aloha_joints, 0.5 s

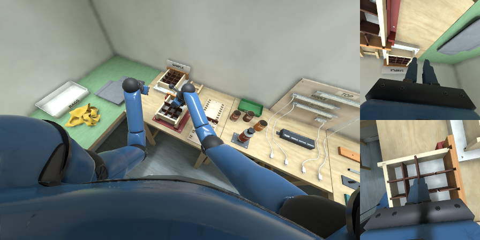R joints -29 37 68 19 -84 138, 606 158 104, 14 45 -88, 95 -31 0, 4. L joints 14 18 116 0 -93 -17, 610 344 209, 63 15 -76, 0 98 19, 18. Torso joints 728. Base. Camera 97 13 771, 51 10 -85, 19 -98 0
[0.240, 0.306, 2.019, 0.005, -1.625, -0.301, 0.19, -0.506, 0.646, 1.178, 0.332, -1.458, 2.413, 0.04, 0.728, 0.000, 0.000, 0.000]

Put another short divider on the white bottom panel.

[0.240, 0.306, 2.019, 0.005, -1.625, -0.301, 0.19, -0.506, 0.640, 1.153, 0.333, -1.429, 2.404, 0.00, 0.728, 0.000, 0.000, 0.000]
